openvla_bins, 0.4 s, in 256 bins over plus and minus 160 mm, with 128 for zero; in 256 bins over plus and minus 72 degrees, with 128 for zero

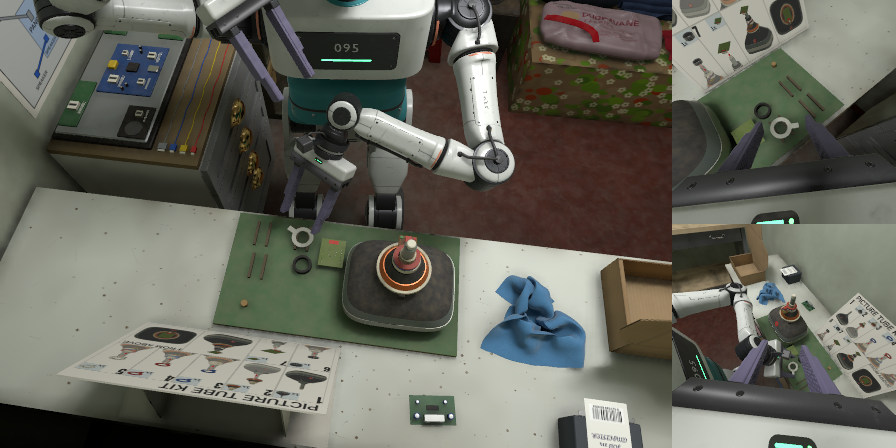R -74 -235 789, 50 74 45, -69 65 -31, 60. L -77 -15 1046, -36 78 51, -78 -55 29, 77. Base. Camera 1017, -1 -44 -90

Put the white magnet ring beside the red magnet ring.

128 128 128 128 128 128 119 127 131 132 128 128 128 153 128 128 128
